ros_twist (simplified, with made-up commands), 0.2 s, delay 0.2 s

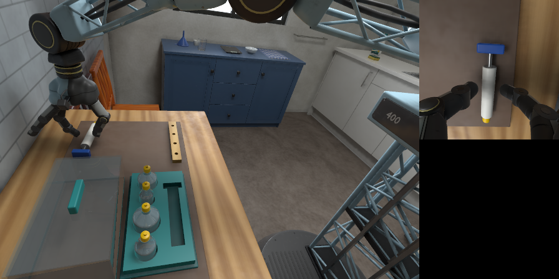R 937 -269 63, -2 0 -100, 100 2 -2, 35, tips 0 -31 176, 30 125 157, 0 28 178, -30 123 158. Camera 683 320 486, -18 -79 -59, -98 12 14

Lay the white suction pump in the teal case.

twist: {linear: {x: -0.003, y: -0.003, z: -0.031}, angular: {x: 0.00, y: 0.00, z: 0.00}}
gripper: {position: 0.029}
thumb: {thumb_x: 0.000, thumb_y: 0.026, thumb_z: 0.000}
index: {index_x: 0.000, index_y: 0.000, index_z: 0.000}
middle: {middle_x: 0.000, middle_y: -0.020, middle_z: 0.000}
ring: {ring_x: 0.000, ring_y: 0.000, ring_z: 0.000}
